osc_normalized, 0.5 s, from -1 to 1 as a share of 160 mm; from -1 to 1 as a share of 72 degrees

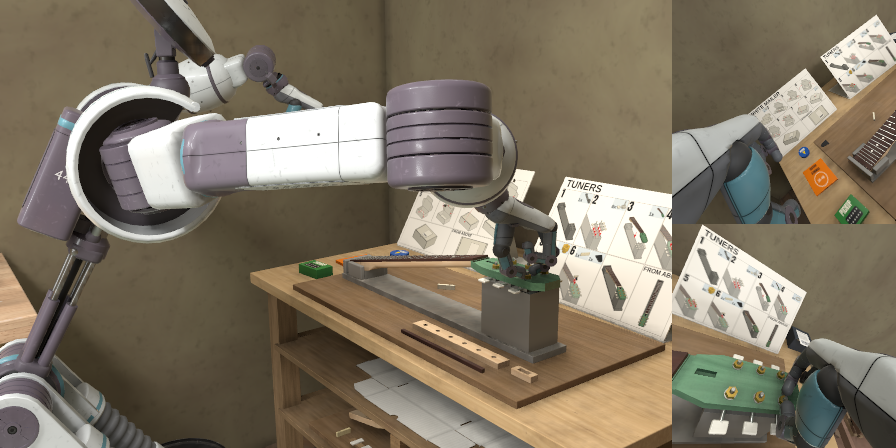R 726 -251 169, 7 -2 -100, 98 -19 7, 0, tips 21 43 134, 28 72 136, 9 55 83. L 562 517 352, 0 0 -100, -100 0 0, 42, tips 22 -16 147, 21 -101 148, 9 -55 93. Base. Camera -19 -1274 566, 33 92 -23, 94 -35 -4

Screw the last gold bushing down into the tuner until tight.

[-0.001, 0.001, 0.000, 0.002, -0.001, -0.008, 0.89, 0.016, -0.016, -0.003, -0.007, 0.032, -0.006, 0.000, -0.004, 0.048, 0.000, 0.000, 0.000, 0.000, 0.000, 0.000, 0.30, 0.000, 0.000, 0.000, 0.000, 0.000, 0.000, 0.000, 0.000, 0.000, 0.000, 0.000, 0.000]
